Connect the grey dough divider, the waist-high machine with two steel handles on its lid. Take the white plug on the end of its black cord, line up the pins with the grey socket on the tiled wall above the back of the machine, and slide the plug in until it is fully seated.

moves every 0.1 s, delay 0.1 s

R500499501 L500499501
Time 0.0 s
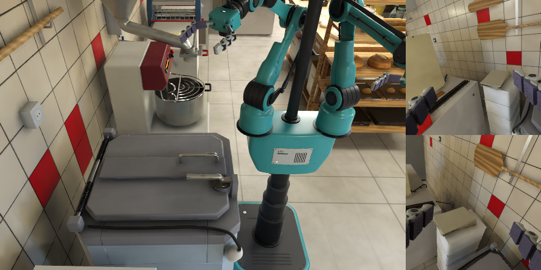C538 R495577457440529425422501563116e594595581 L627600426420507440440496580116e638580561

R500500501 L500500501
R500505501e500507500 L500505501e500506500
R500512502e500514500 L500512502e500514500
R500521502e500522500 L500520502e500522500
R500527502e501527501 L500527502e500525500
R500530501e501529501 L500530501e501527499
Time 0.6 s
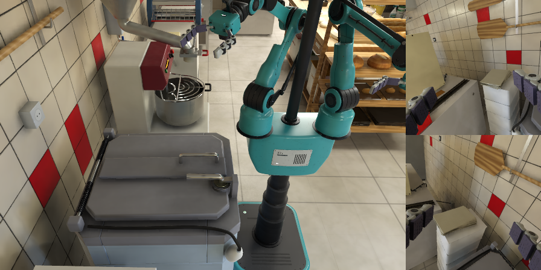C538 R495582457440529425422501563116e594601581 L627605426420507441440496580116e638585561

R500531501e501529501 L500531501e501528499
R500529501e501529501 L500529501e500528499
R500528501e500528500 L500527501e500528500
R500527502e500528500 L500527501e500528500
R500526502e500528500 L500526501e500528500
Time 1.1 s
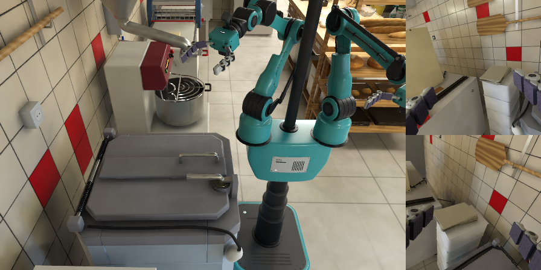C538 R495594457440529425422501563116e595613581 L627618426420507441440496580116e638597561

R500526502e500528500 L500527501e500528500
R500526501e500528500 L500526502e500528501
R500527501e500528500 L500526502e500528501
R500527501e500528500 L500526502e500528501
R500526501e500528500 L500526501e500528500
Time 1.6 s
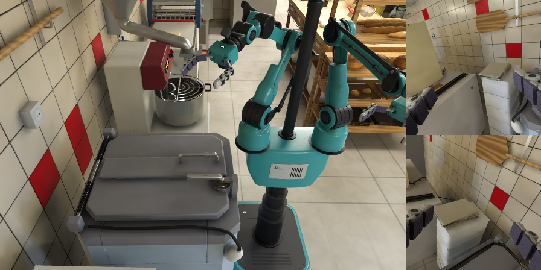C538 R495606457440529425422501563116e595624581 L627629426420507441440496580116e638608561

R500526501e500528499 L500526501e500528500
R500524501e500527499 L500524501e500528501
R500519502e499526498 L500519501e500528502
R500512502e499518498 L500512501e500520501
hold
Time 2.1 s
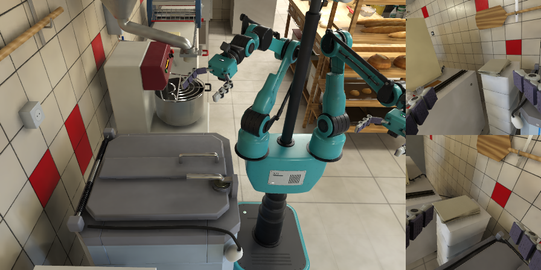C538 R495616457440529425422501563116e594635581 L627639426420507440440496580116e638619561

hold
hold
R505511498502499498500
R511523494503499496500
R518539489506498492500
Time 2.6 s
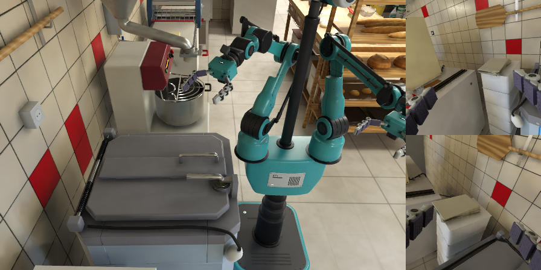C538 R496618456441530425422501562116e593635582 L627640426420507440440496580116e638620561

R523551484508499490500
R525558481510500489500
R526561479510501489500
R525562478510502489500 L499499501
R526562478510504489500
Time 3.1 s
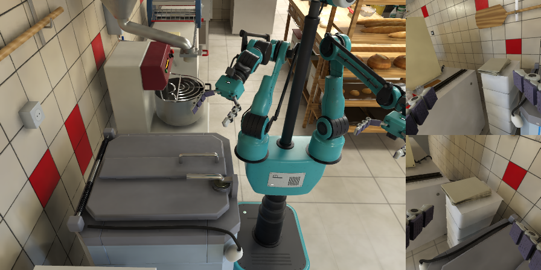C538 R505640449446546429422504562116e581635588 L627640426420507441440496580116e638620561

R528561478510505489500
R529560478510506490500
R531559478510507490500
R533558479511508491500
R536557481511509492500
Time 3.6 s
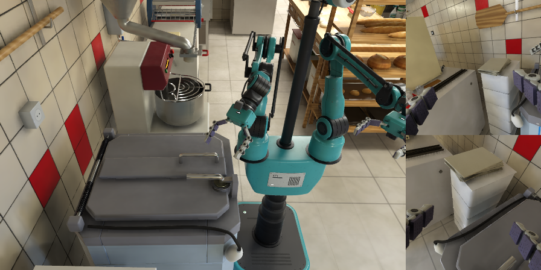C538 R516665440448562441428506569116e566627581 L627640426420507440440496580116e638620561

R538556483510509493500
R539555486510510494500
R541555487510510494497
R542555489510511495500
R543554490509512496494
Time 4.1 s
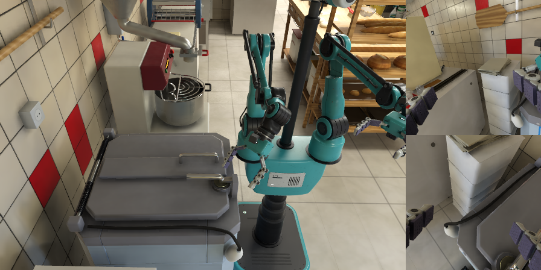C538 R531689433446573458439501579114e557619560 L627640426420507440440496580116e638620562

R543554491508513497500
R543554491508514498496
R542555491508514499500
R540556491507514500497
R537558492507514502500
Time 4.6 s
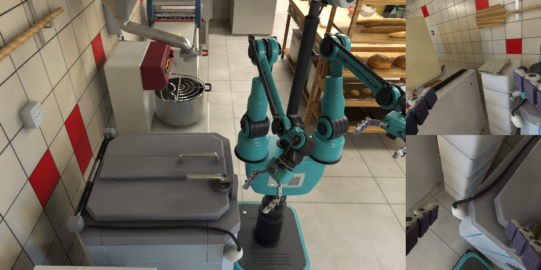C538 R549711428441577477455493589103e562616529 L627640426420507440440496580116e638620562

R534559492506514503497
R529562492506514504500
R524564492505513504496
R517566493505512505500
R510567493505510505497
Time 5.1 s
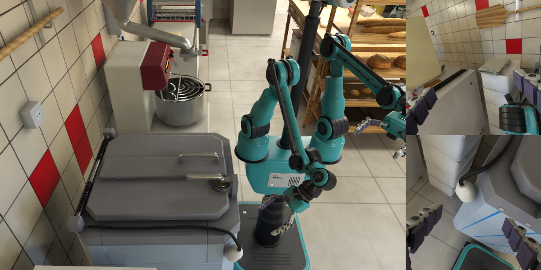C538 R561737424434575495474484595095e576627497 L627640426420507440440496580116e638620562

R502567494505509506500
R495567494506508506496
R486566495506507506500
R479563496506505506500
R476555497506503505500
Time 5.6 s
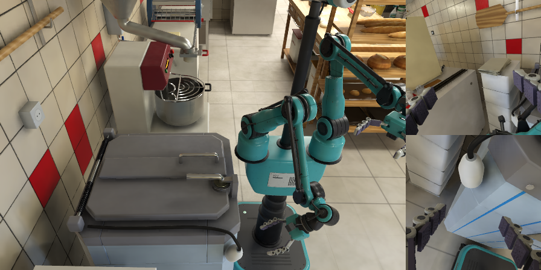C538 R561765421427568508487474596087e585650472 L628640426420507440440496580116e638620562

R476544498505502505500
R479531499504501503500
R483521500503501502500
R489512501502500501500
hold
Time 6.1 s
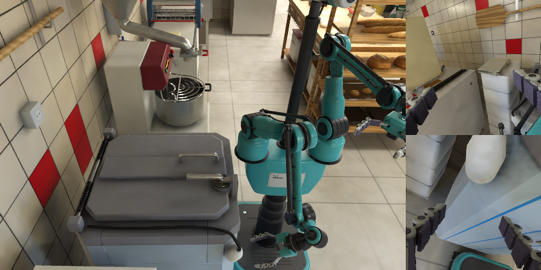C538 R552781420423563515492468594087e584664462 L627640426420507440440496580116e638620562

hold
hold
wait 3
R499497501
hold
hold
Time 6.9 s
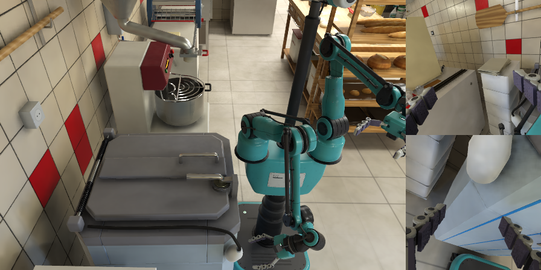C538 R551781421423562515491467594087e584664462 L627640426420507441440496580116e638620562

hold
hold
R495497499499503498493
R489494498498507497487
R481491495497512494500
R476489494496515492500
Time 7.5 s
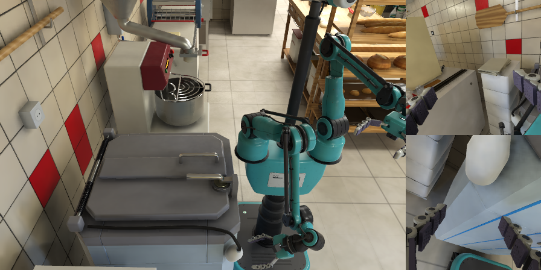C538 R549780420425564517495468595074e581663462 L628640426420507440440496580116e638620562

R473488493495517491500
R472487493495518490500
R471486493495518490500
R472486494495518490500
R475487495496516491500
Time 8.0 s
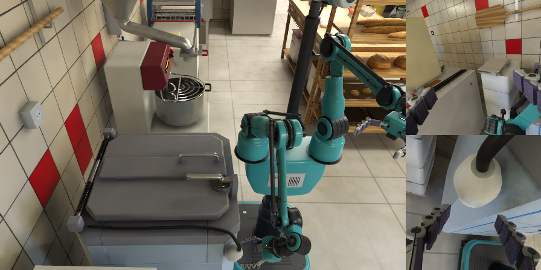C538 R539776417440574530514473595074e567656463 L627640426420507441440496580116e638620562

R479489497496513493500
R484491498497510495500
R487492499498508496500
R491493499498506497500
R493495499499504498500
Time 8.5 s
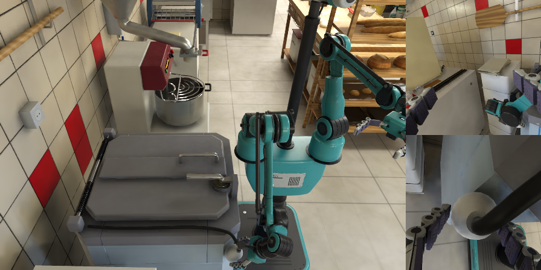C538 R531772415453581536528475593074e560653465 L627640426420507441440496580116e638620562

R496497500499502499500
hold
R499498501
hold
R500498501500500500460
R500498501500500500460
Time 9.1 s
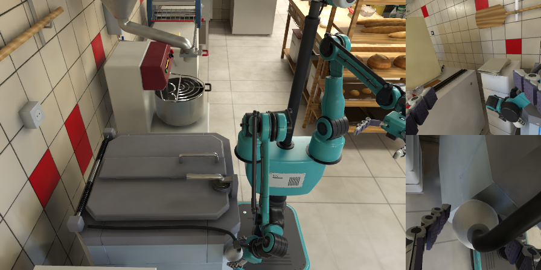C538 R529772415455582536530476592074e559653465 L627640426420507440440496580116e638620562

R500498501500500500460
R500499501500500500460
R500499501500500500490
R500499501500500500490
R500498500500500500490
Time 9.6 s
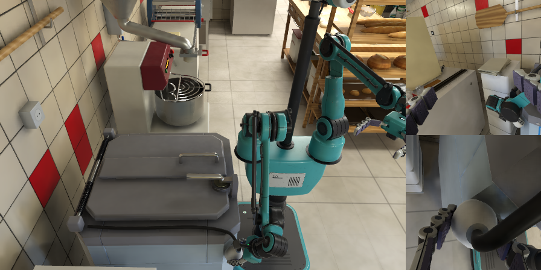C538 R529772415455582536530476592057e559653465 L627640426420507440440496580116e638620562

hold
hold
R500499501
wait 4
R502493497499501497500
R504486493499501494500
R507475488499501489500
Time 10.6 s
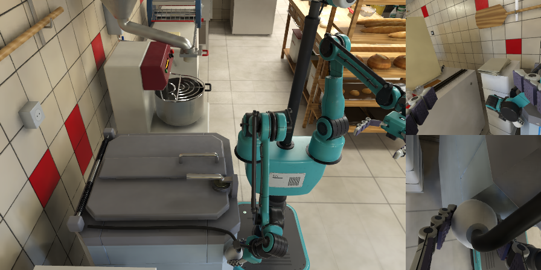C538 R530770414457583536530475592057e558652466 L627640426420507440440496580116e638620562

R509464484499500485500
R511451481499499481500
R510440480499499478500
R508433481499497478500
R505429484499495479500
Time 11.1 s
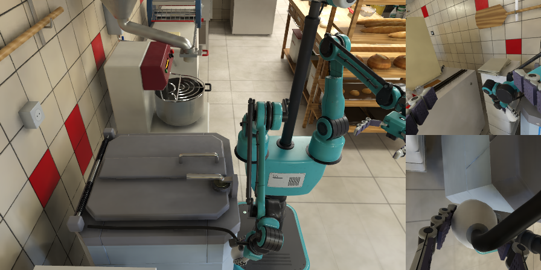C538 R534752406479591535523469592057e554643473 L627640426420507441440496580116e638620562

R499427489499493481500
R493427493500490483500
R484429498501486485500
R477432503502483488500
R469440507503480491500
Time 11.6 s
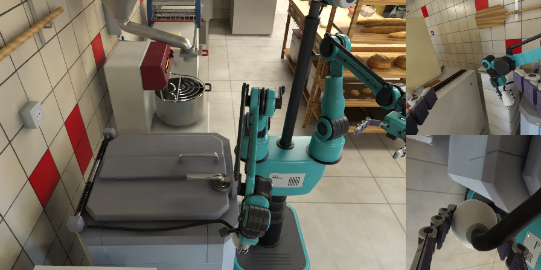C538 R531724403496594534501466594057e550636482 L627640426420507441440496580116e638620562

R462448511504478494500
R457459513506476497500
R454466515507476500500
R453473517508476502500
R451477519509476503500
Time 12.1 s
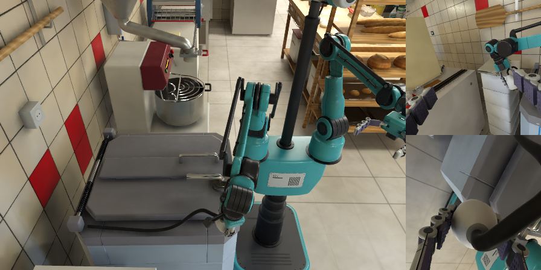C538 R514707407489591539470459586057e546634485 L627640426420507441440496580116e638620562

R451479520510477503500
R450481522511477503500
R449482524511478503500
R449482527512478502500
R448482530512478502500
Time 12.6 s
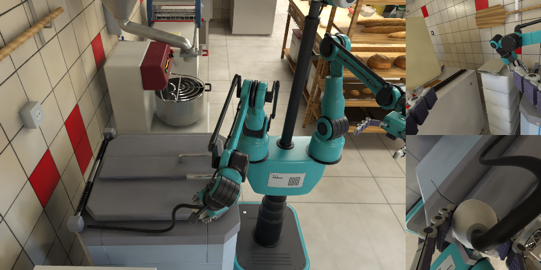C538 R493700416472584546447446566057e544632488 L627640426420507441440496580116e638620562

R449482533512478501500
R449482537513479501500
R449482540513479501500
R449482542514479501500
R450483544514479501500
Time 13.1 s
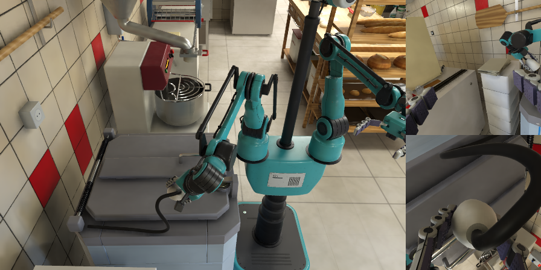C538 R472693430456576549432437537057e542628496 L627640426420507441440496580116e638620562

R451484546515480500500
R451485548515480500500
R451486550516480500500
R452486551516480500500
R453487551516481500500
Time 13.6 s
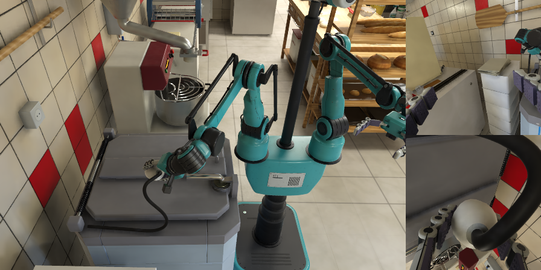C538 R452688449443566548425433502057e542623508 L627640426420507441440496580116e638620562

R453488551516481500500
R453489550516481501500
R453490549516481501500
R453490548516481501500
R453490547516481501500
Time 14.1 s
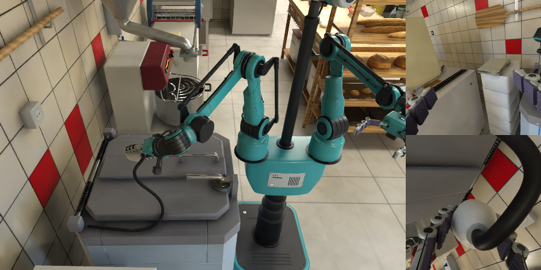C538 R432684469430556544429437468057e543619518 L627640426420507441440496580116e638620561

R452490546516481501500
R451489545516481501500
R450489543517481502500
R450489542517481502500
R450489539517481502500
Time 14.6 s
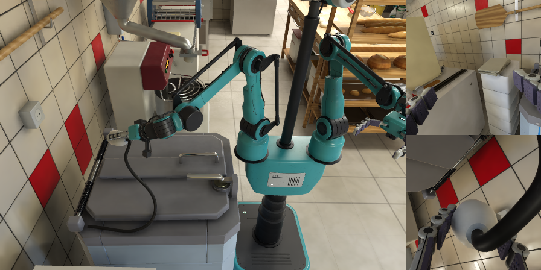C538 R412681487419547536442448437057e543618525 L627640426420507441440496580116e638620561

R450489537516482502500
R450490535516482502500
R450490533516482502500
R449490531516481502500
R449490529516481503500
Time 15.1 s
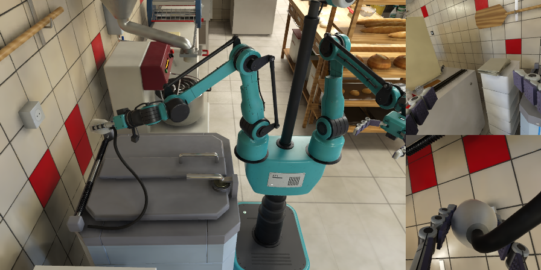C538 R391677501411539524462466414057e539619528 L627640426420507441440496580116e638620561

R448490527516482504500
R448491525517482504500
R446491521517482505500
R446492517516482505500
R451493512514484506500
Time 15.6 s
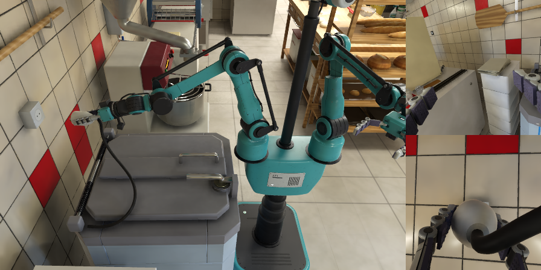C538 R369675510405531508487487402057e527622529 L627640426420507441440496580116e638620561

R458495508512487505500
R468496504509490505500
R476496501507493504500
R486497501
hold
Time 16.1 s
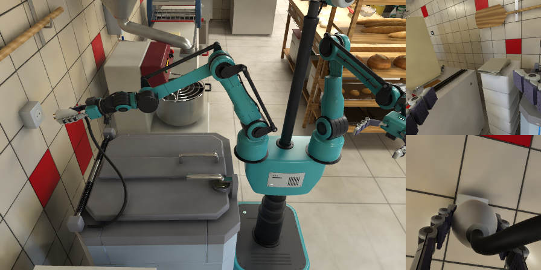C538 R356674512403526499501499400057e517627530 L627640426420507441440496580116e638620561

L502499502
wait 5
R502497501
hold
hold
R494496501
R486496501
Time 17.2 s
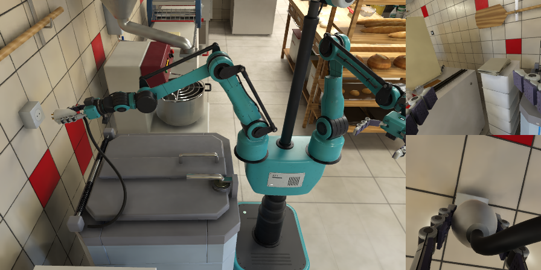C538 R355674512403526499501500400057e516627530 L627640426420507440440496580116e638620561

R477495502
R473495502500501500500
R474494502
R479494502
R485495502
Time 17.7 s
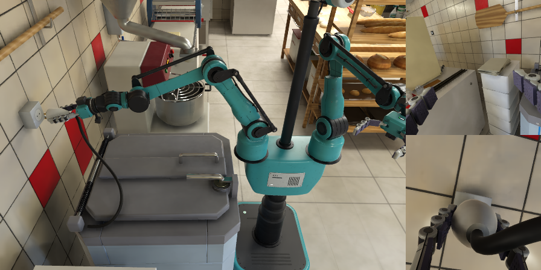C538 R346673512404526499500499400057e509632529 L627640426420507441440496580116e638620561

R489496502
R491497502
R492497501501500501500
R493497501
R494497501
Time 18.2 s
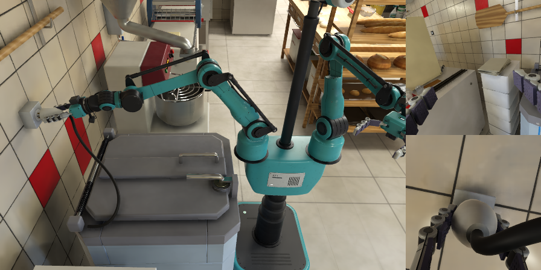C538 R341673512403526500500500400057e505635529 L627640426420507441440496580116e638620561

R494498502
R495498502
hold
R496498502
hold
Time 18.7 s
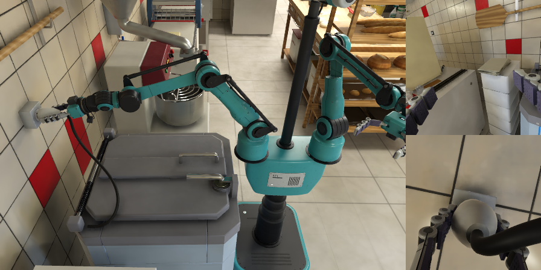C538 R339673512404526500500500400057e504636529 L627640426420507440440496580116e638620561

hold
R495498502
R493498502
R491499502
R490499502
R490500502
